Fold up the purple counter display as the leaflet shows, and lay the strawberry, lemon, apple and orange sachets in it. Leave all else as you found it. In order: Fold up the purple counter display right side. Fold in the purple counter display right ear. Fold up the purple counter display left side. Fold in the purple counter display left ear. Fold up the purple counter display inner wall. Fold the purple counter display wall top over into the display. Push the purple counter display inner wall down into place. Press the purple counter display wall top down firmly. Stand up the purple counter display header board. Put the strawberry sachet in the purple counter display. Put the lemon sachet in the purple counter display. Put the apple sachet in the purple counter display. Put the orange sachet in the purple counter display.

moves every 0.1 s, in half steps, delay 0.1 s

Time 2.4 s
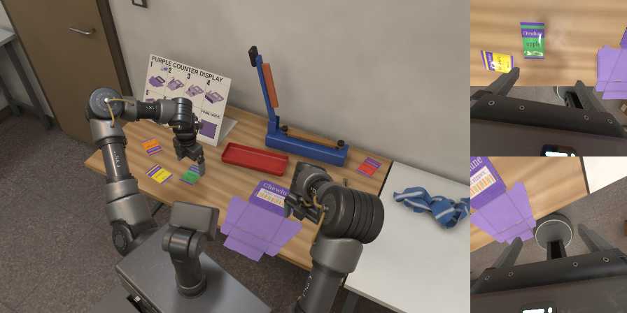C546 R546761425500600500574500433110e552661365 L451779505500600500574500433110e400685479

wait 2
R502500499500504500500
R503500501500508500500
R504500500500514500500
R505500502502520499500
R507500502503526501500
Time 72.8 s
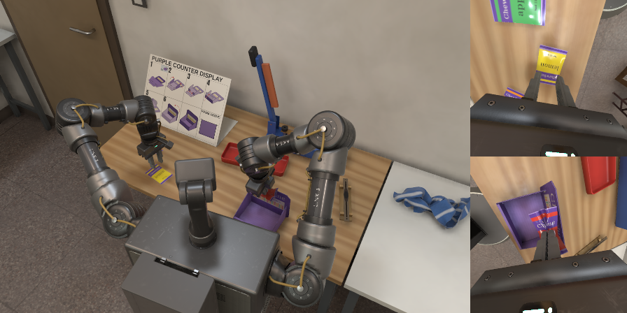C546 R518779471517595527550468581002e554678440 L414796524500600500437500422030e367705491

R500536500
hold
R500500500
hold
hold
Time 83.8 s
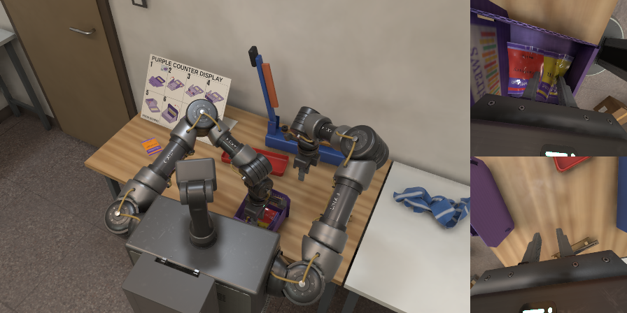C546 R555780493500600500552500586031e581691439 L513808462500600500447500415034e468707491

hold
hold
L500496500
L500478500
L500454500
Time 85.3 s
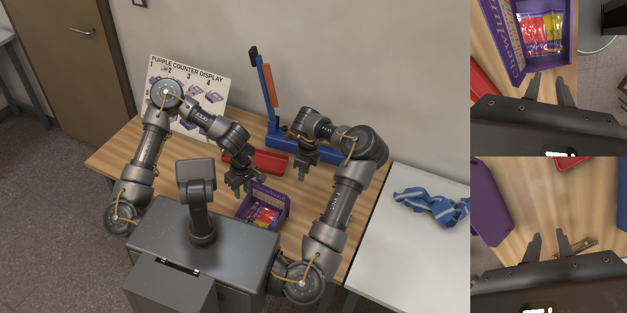C546 R555781493500600500552500586031e581691439 L495783478501600500418501443030e438689495

L426500571501542502500e416498517
L425500569500542500500e416498510
L424500569500542500500e417498508
L424498569500542500500
L426498571500542500500
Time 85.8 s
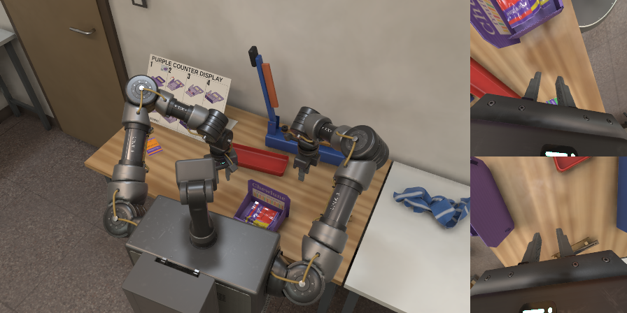C546 R555780493500600500552500586031e581691439 L477783495500600500403500474030e418689498

L426500571501544502500
L426500571501544502500
L426500571502542499500
L428504570502542499500e440506495
L429514567502542499500
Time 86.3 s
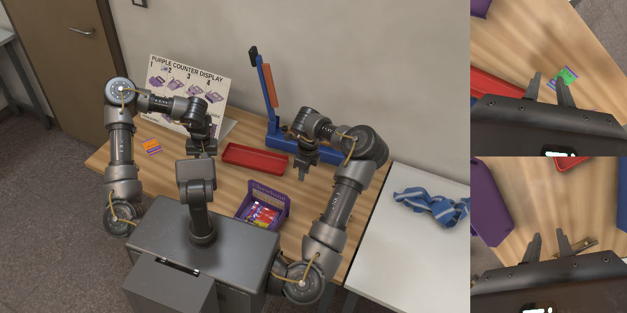C546 R555781493500600500552500586031e581691439 L460783511500600500400500508030e402691498

L439532555501544502500e460534508
L454550543500544500500e468550518
L473558525500544500500e484548519
L488554513500540500500e494540517
L498534501501526502500e498526511
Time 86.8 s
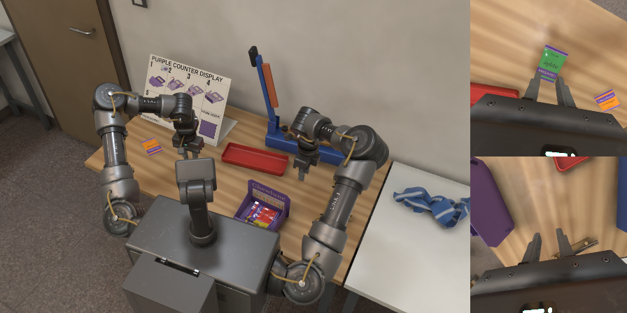C546 R555781493500600500552500586031e581691439 L448793522500600499410501543030e395700501

L500512500503512501500
L502500499
hold
hold
L499530498
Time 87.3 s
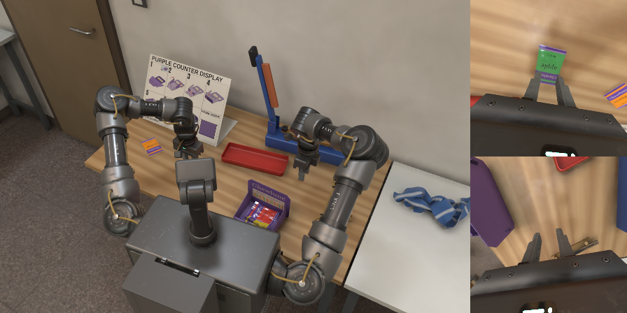C546 R555780493500600500552500586031e581691439 L448795522500600500414500550030e395702502

L499560498e500546517
L499574498e498564522
L501562502
L500542500
L499528498
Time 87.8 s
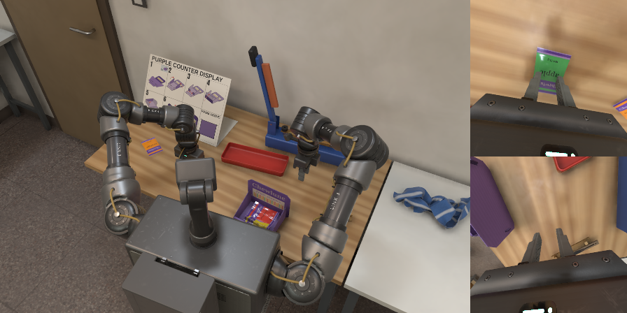C546 R555781493500600500552500586031e581691439 L448808522500600500413500550030e396712506

L499514498
L500506500
hold
L498506501498500501497
hold
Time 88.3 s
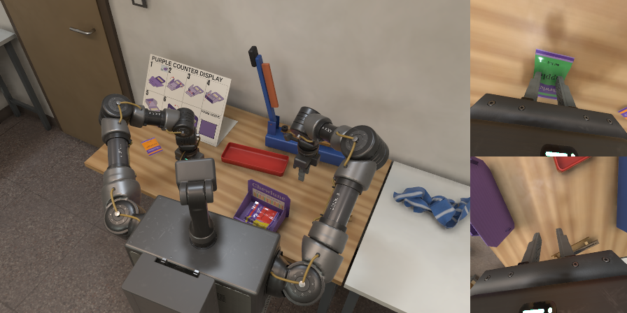C546 R555780493500600500552500586031e581691439 L448810522500600500413500550030e396713506

L498506501500500500497
hold
L500506500500500500497
hold
L498504501500500500497
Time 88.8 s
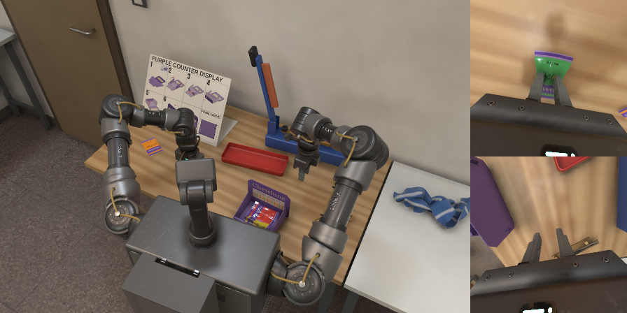C546 R555780493500600500552500586031e581691439 L448810522500600500413500550021e396713506

hold
L498504501500500500497
hold
L498504501498500501497
hold
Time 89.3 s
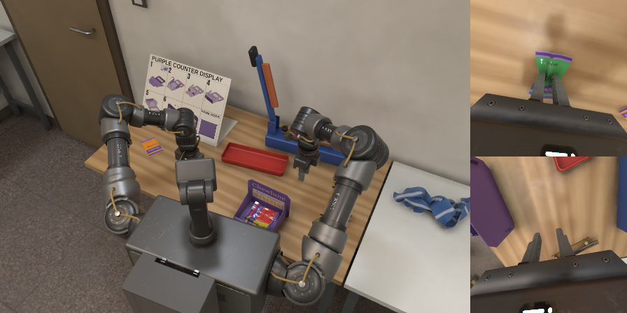C546 R555780493500600500552500586031e581691439 L448810522500600500413500550013e396713506

hold
hold
L497504499500500500497
L497506499
L498506501500500500497
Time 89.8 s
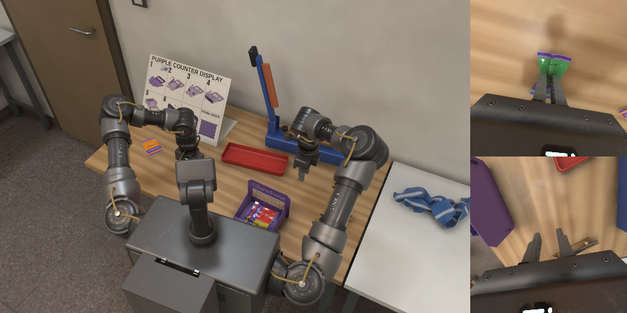C546 R555780493500600500552500586031e581691439 L448810522500600500413500550010e395713506

hold
L498506501501500502497
hold
hold
hold
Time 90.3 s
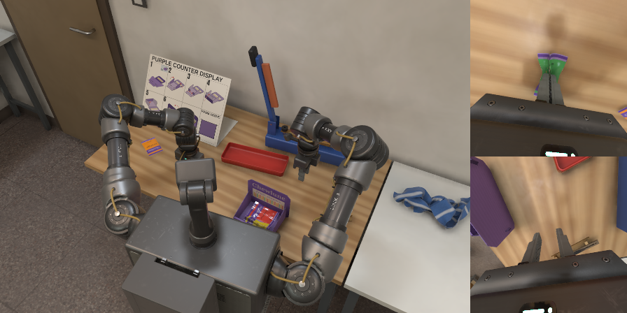C546 R555780493500600500552500586031e581691439 L448810522500600500413500550002e396713506

hold
L500506500498500501506
hold
hold
L500506500500500500500
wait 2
L500488500
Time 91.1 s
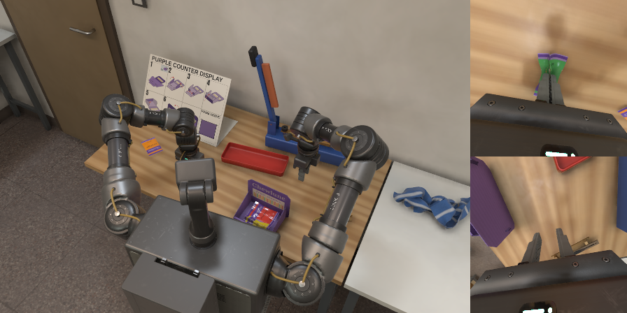C546 R555780493500600500552500586031e581691439 L448810522500600500413500550002e396713506

L500466500499498498500
L500436500500486496500
L502410499502474493500
L502390499503466492500
L502382499503466490500e473438468
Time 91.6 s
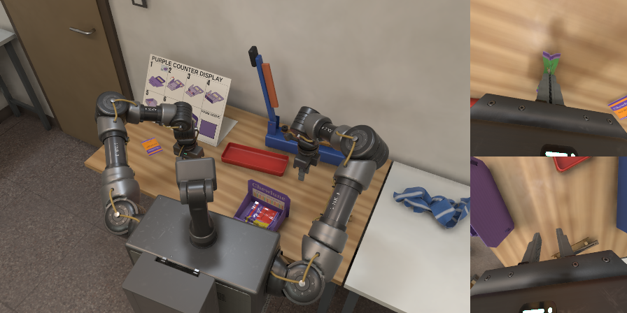C546 R555780493500600500552500586031e581691439 L448797522503600501409502540002e391706502

L503378501501464491500e475432462
L507380497501464491500e484422457
L525390482501464491500e499428462
L549406465503466490500e512440470
L573438445503466490500e529460487
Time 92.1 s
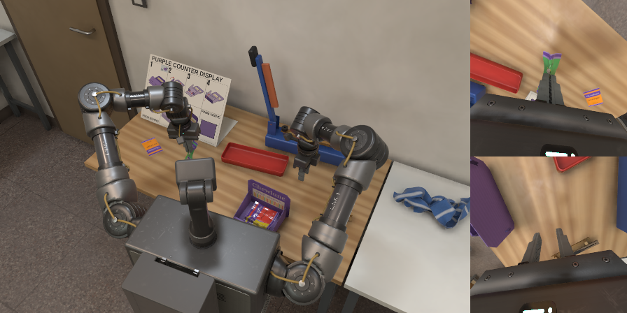C546 R555780493500600500552500586031e581691439 L451770520510599505401509512002e388689493

L587472435501466491500e546474498
L597492427501464491500
L597500427500464489500
L598500425502464489500
L596500425502464489500
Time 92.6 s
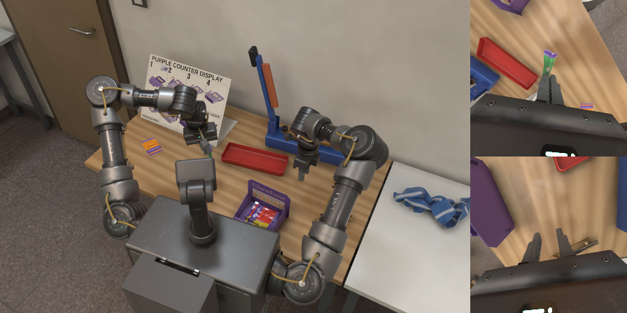C546 R555781493500600500552500586031e581691439 L472764505515598511403517484002e403684494

L598500425503464490500e598476493
L598500427501464491500e608474485
L597500427501466491500e609474478
L598500425502464489500
L596500425502464489500
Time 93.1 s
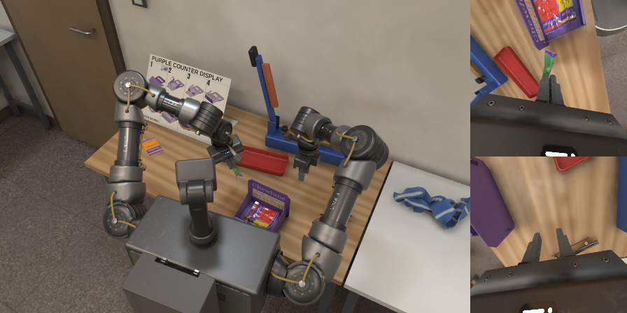C546 R555780493500600500552500586031e581691439 L495764487518597517413524458002e428678490

L594504426502464489500
L590522432503464490500
L580544440503464490500e617514460
L554572461503466490500e600532475
L527586481502466489500e578544492
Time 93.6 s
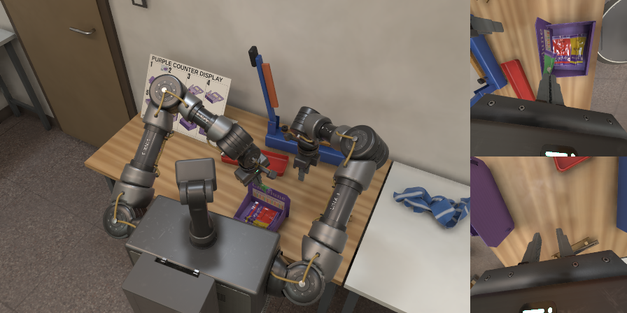C546 R555781493500600500552500586031e581691439 L516769472520595526431532435002e456680481

L507584495502466489500
L498568501500466489500
L498540501502476493500
hold
L500502500
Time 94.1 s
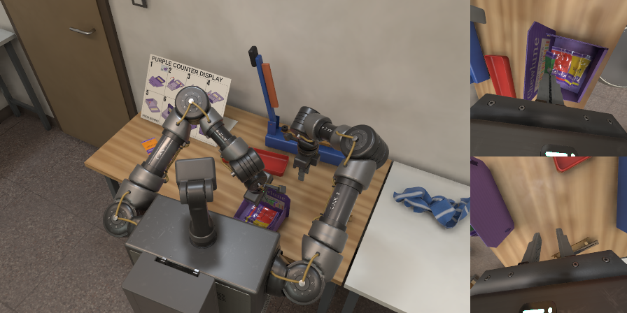C546 R555781493500600500552500586031e581691439 L518785470520593532451537421002e466688481

hold
hold
hold
hold
hold
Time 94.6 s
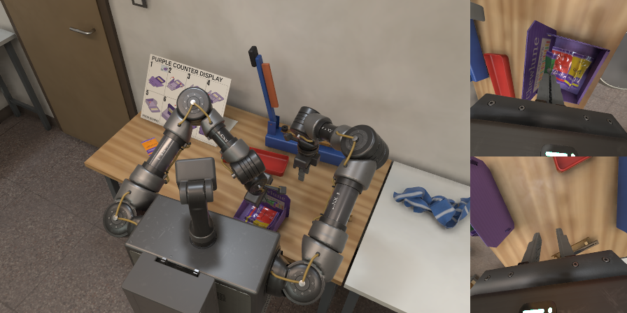C546 R555781493500600500552500586031e581691439 L518785470520593532451538421002e466688481

hold
hold
hold
hold
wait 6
L500524500
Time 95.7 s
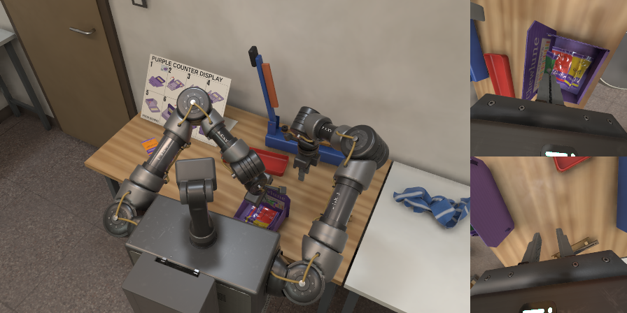C546 R555781493500600500552500586031e581691439 L518785470520593532451538421002e466688481

L498552501
L498580501
L500588500
L500576500
L499556498500500500532e521542505
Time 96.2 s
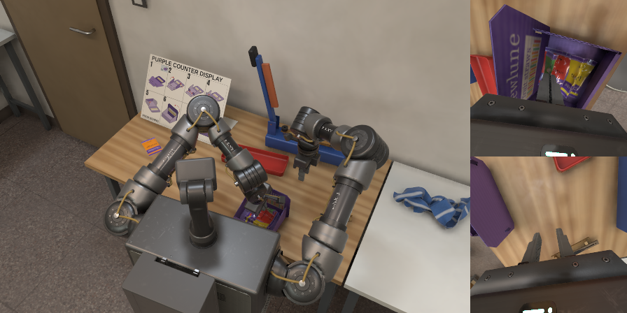C546 R555781493500600500552500586031e581691439 L518801470520593532451537421002e472701485

L500530500e510520503
Le504506499
L500504500
hold
hold
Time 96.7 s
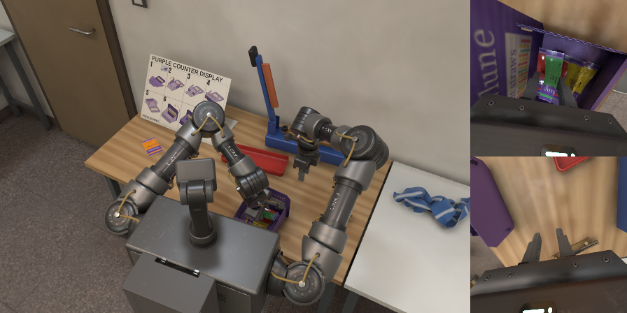C546 R555781493500600500552500586031e581691439 L518805471520593532451537421034e474703485

hold
hold
hold
hold
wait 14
L497470499
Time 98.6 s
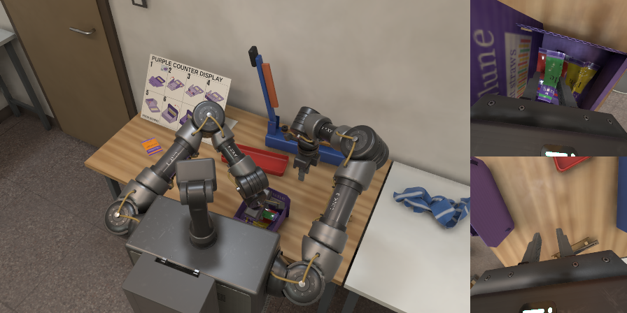C546 R555781493500600500552500586031e581691439 L518805471520593532451537421034e474703485

L492440501
L473408502
L448402505500502500500
L419414507497504503500e407422514
L397438515496508506496e390440526
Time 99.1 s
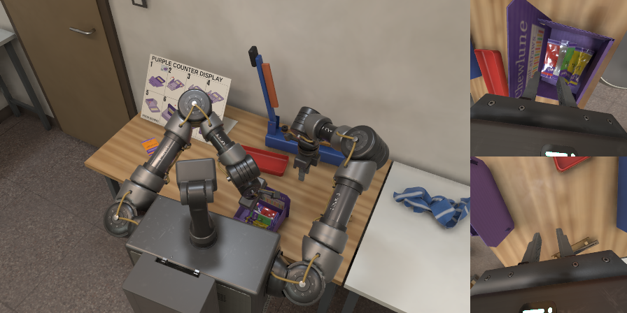C546 R555780493500600500552500586031e581691439 L510787471520593531450537422034e461688485

L385464530494510507500e376466540
L385482547494512507500e363492550
L390496565492512507500e351512554
L396506576492510507500
L403514582492510507500
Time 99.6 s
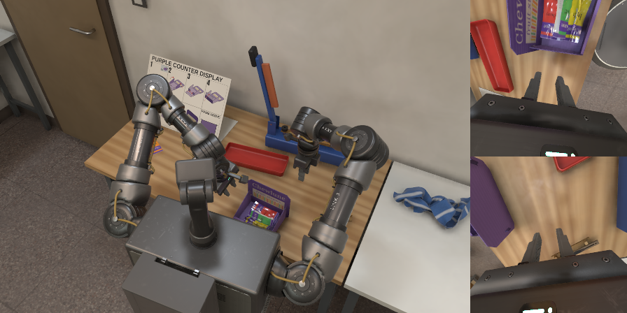C546 R555781493500600500552500586031e581691439 L484782483518595525441530425030e428686496

L406518587495510508500
L412520589495512508500
L412520591495512508500
L412520591494510507500e384544499
L410518591496510506500e396538490
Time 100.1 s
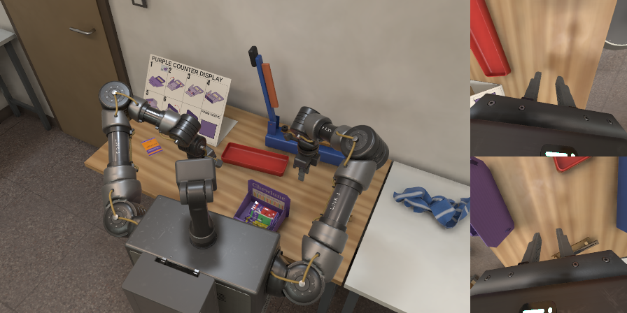C546 R555781493500600500552500586031e581691439 L462787504514597518433522429030e396699501

L412518591496512506500e410534487
L412516591494512507500
L410516591494512507500
L410514591495510508500
L410510590497512508500
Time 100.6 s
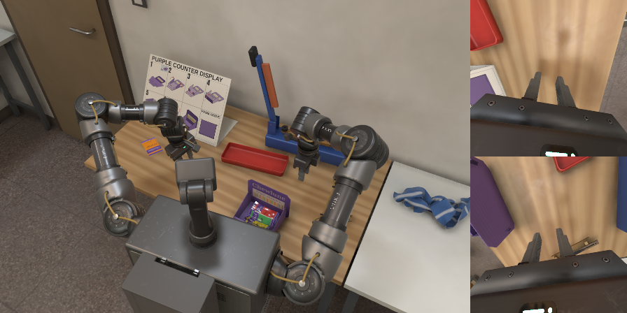C546 R555781493500600500552500586031e581691439 L441791525511599511426515435030e378707498

L410508590497512508500e478510491
L408504590496512506500e490504495
L409502592495510508500
L410500591495510508500
L412500589495512508500
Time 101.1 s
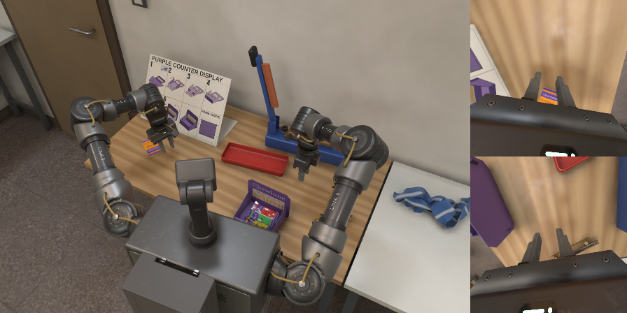C546 R555780493500600500552500586031e581691439 L419792546506600505420508441030e376709497

L417502585496512506500
L425504578497512508500
L436512563497512508500
L454516547495512508500
L476514526
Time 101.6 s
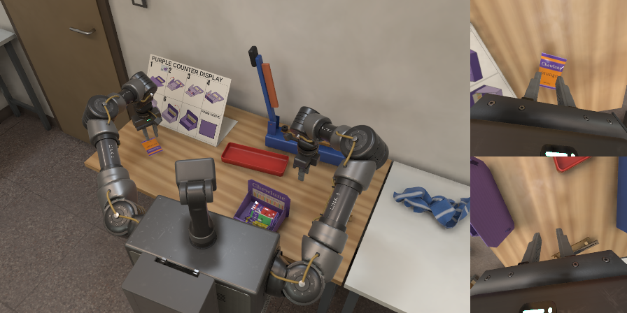C546 R555780493500600500552500586031e581691439 L401794563501600500414501449030e387712503

L492506514
hold
hold
hold
hold
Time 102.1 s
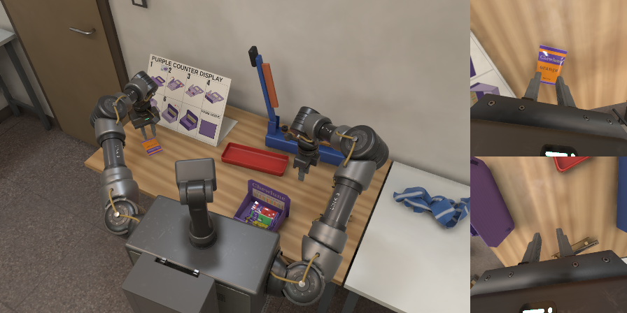C546 R555780493500600500552500586031e581691439 L400795564500600500414500450030e390713504

hold
L502498499
hold
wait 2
L497532499500498500500
L497562497500496500500
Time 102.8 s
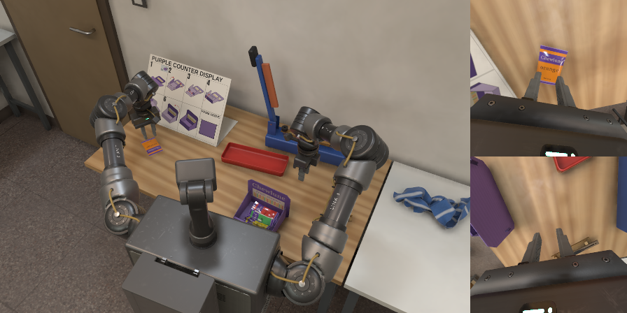C546 R555781493500600500552500586031e581691439 L401795564500600500414500450030e390714504

L494576496
L497562499
L500544500
L501528497
hold
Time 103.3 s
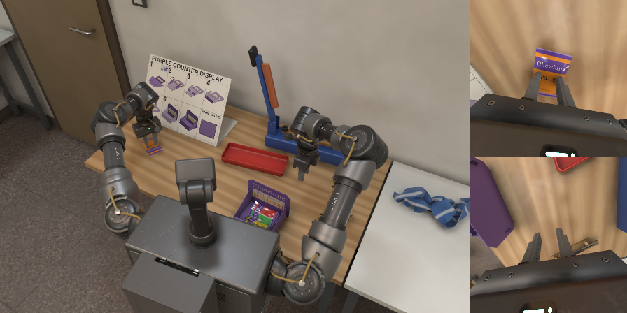C546 R555780493500600500552500586031e581691439 L400809564500600500414500448030e388722506

L500506500
hold
L500504500500500500497
hold
L498506501500500500497
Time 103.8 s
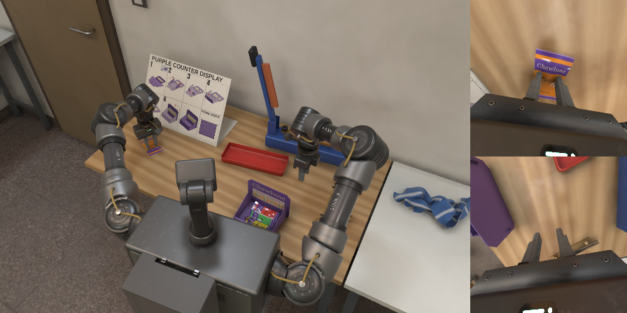C546 R555781493500600500552500586031e581691439 L400810564500600500415500448027e388722506

hold
L500506500500500500497
L500504500
L499504498500500500497
hold
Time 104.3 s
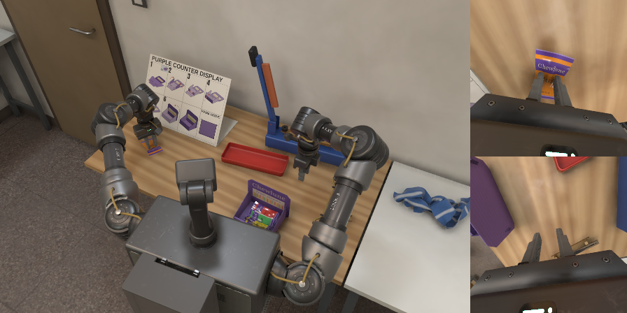C546 R555780493500600500552500586031e581691439 L400810564500600500415500448018e388722505

L499504498500500500497
hold
L500504500498500501497
hold
hold
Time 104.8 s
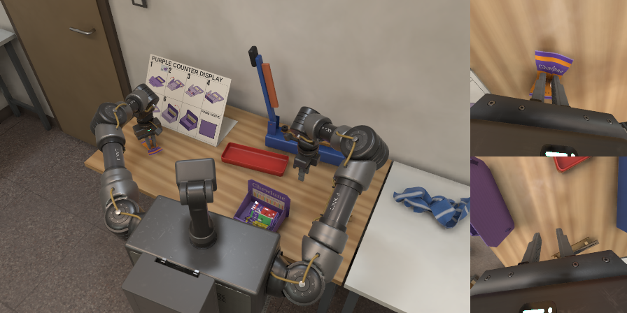C546 R555780493500600500552500586031e581691439 L400810564499600500415500448013e388722506

hold
L498504501500502500497
hold
L497506499500500500497
hold
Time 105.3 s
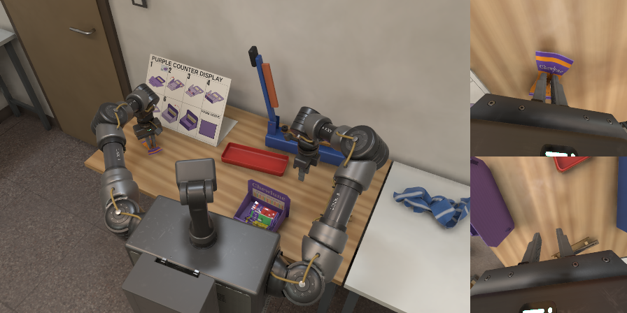C546 R555780493500600500552500586031e581691439 L400810564500600500414500448006e388722506

L497506499500500500497
hold
L500506500
hold
hold
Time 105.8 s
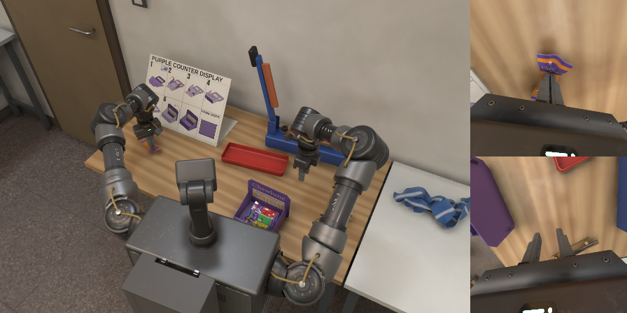C546 R555780493500600500552500586031e581691439 L400810564500600501414500448001e388722505

hold
L500488500
L500466500
L500434500500496500500
L503408497500492500500
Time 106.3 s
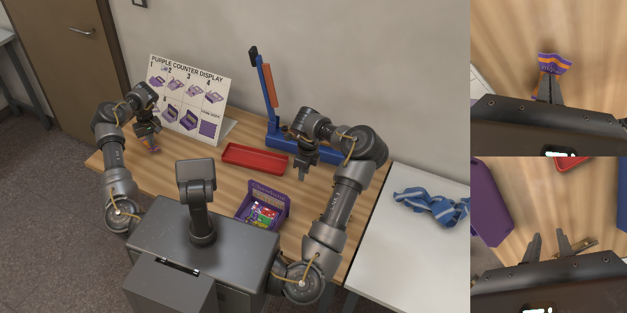C546 R555781493500600500552500586031e581691439 L400804564500600500415500448001e388718505

L520398484500490500500
L543404471500490500500
L570428452498492501500
L588454439498492501500e495452481
L598472427498490501500e493460481
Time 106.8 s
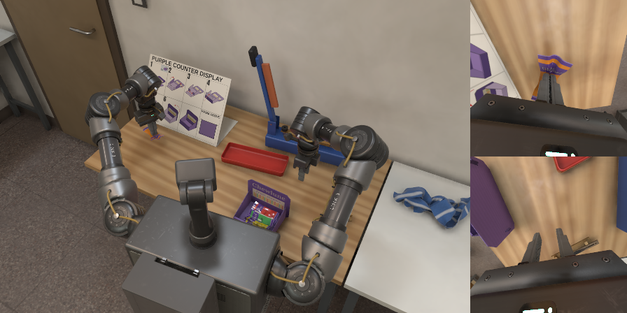C546 R555780493500600500552500586031e581691439 L411785556500600500419500442001e387706501

L598480420500490500500e500458483
L596482415499490498500e504468488
L591486412497490499500e510474492
L591488412497490499500e519474495
L592490410500490500500e528468494
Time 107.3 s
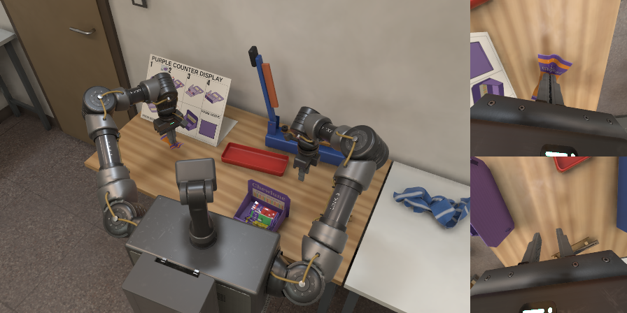C546 R555780493500600500552500586031e581691439 L434781537500600500424500435002e388698498

L591492408500490500500e535472497
L591492406499490498500e540478500
L591490406497492499500
L591492406497492499500
L591492408497490499500
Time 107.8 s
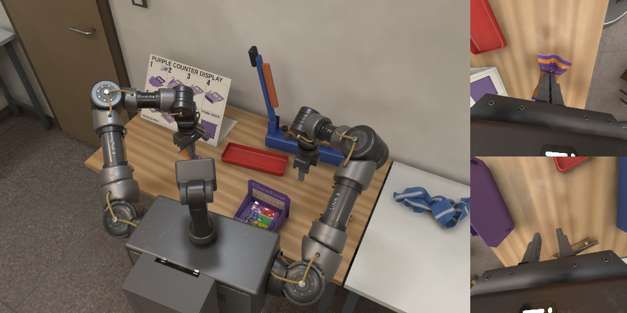C546 R555780493500600500552500586031e581691439 L455778515499600501429500430002e398692498

L591492408497490499500
L591490408497490499500e583480499
L591492408500492500500e588478495
L590494409500490500500e593480491
L590498410499490498500e596488489
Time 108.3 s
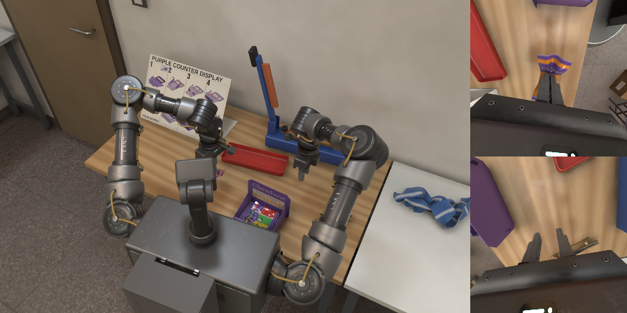C546 R555781493500600500552500586031e581691439 L476776494499600501435500424002e418688498

L591502412497490499500e601492485
L594506413497490499500
L596512415498490501500
L595518417500492500500
L590522421500492500500
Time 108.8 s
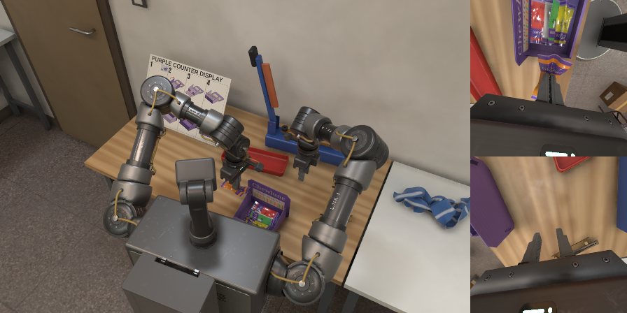C546 R555781493500600500552500586031e581691439 L498778474499600500441500419002e444688493

L581526431499490498500e597516468
L565528446499490498500
L547530461499492498500
L526522477500494500500
hold
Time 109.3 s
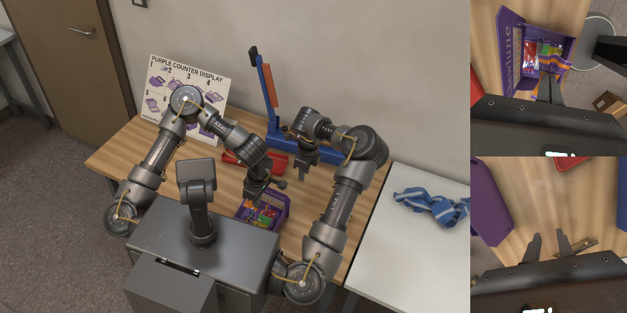C546 R555781493500600500552500586031e581691439 L513785462499600500447499415002e461692487

hold
hold
hold
hold
L498528501
L498558501
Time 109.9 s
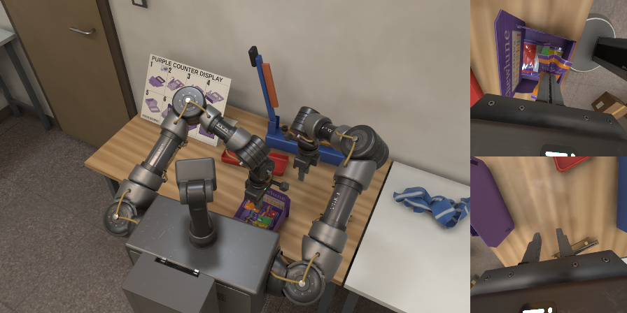C546 R555781493500600500552500586031e581691439 L513785462500600500447500415002e462693488

L497586499
L500590500
L499578498
L500558500499500498532
L499532498e507518502
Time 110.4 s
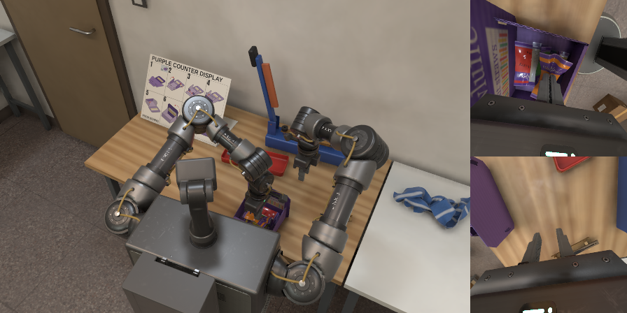C546 R555781493500600500552500586031e581691439 L513803462499600500447499415002e467707491

L500512500e504504499
hold
hold
hold
hold
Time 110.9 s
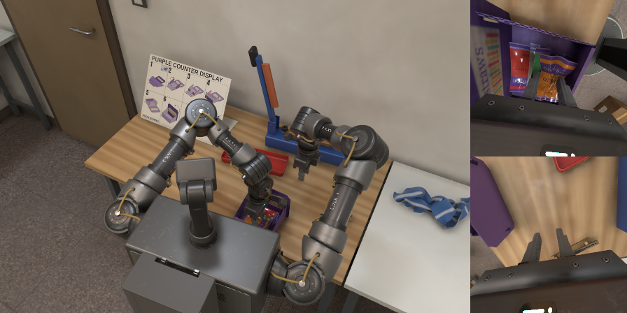C546 R555780493500600500552500586031e581691439 L513806462500600500447500415034e467707491

hold
hold
hold
L497500499
hold
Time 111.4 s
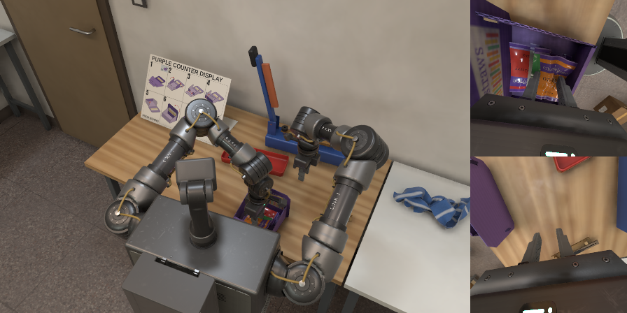C546 R555781493500600500552500586031e581691439 L513806462500600500447500415034e467707491

hold
hold
hold
hold
hold
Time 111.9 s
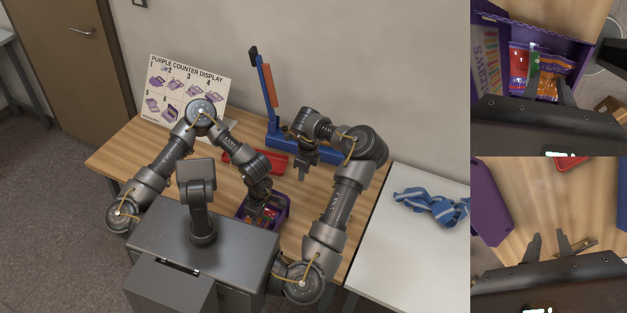C546 R555781493500600500552500586031e581691439 L512806462500600500447500415034e467707491

hold
L500472500
L496444501500500500496
L483416511
L461410521
